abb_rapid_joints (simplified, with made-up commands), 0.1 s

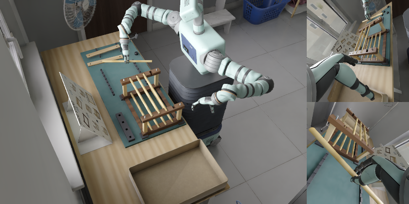R joints 66 75 -46 117 116 -70 7, 471 -174 162, 0 -1 -100, 40 91 -1, 9, tips 12 30 105, 18 52 107, 4 52 108. L joints 123 144 -95 118 154 -95 -10, 299 463 281, 0 0 -100, -76 64 0, 81, tips 13 10 103, 18 -89 104, 3 -90 105. Torso joints 188. Base. Camera 962 1222 1489, -28 -58 -76, -90 43 1
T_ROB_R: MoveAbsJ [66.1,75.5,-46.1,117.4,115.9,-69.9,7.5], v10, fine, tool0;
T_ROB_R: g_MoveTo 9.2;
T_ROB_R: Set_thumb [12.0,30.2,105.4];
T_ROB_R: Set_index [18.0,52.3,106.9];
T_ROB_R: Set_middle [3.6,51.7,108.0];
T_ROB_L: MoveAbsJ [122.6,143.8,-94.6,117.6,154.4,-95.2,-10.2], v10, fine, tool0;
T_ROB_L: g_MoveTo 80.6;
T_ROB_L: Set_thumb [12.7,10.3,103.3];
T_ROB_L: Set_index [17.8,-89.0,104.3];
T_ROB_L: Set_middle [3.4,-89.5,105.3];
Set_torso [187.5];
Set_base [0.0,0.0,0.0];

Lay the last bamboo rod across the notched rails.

T_ROB_R: MoveAbsJ [75.3,73.0,-49.6,122.9,109.1,-72.3,29.9], v400, fine, tool0;
T_ROB_R: g_MoveTo 0.0;
T_ROB_R: Set_thumb [12.7,40.2,102.5];
T_ROB_R: Set_index [17.6,47.8,105.8];
T_ROB_R: Set_middle [3.8,46.9,106.4];
T_ROB_L: MoveAbsJ [122.7,143.8,-94.6,117.5,154.4,-95.2,-10.3], v10, fine, tool0;
Set_base [0.0,-0.1,0.0];
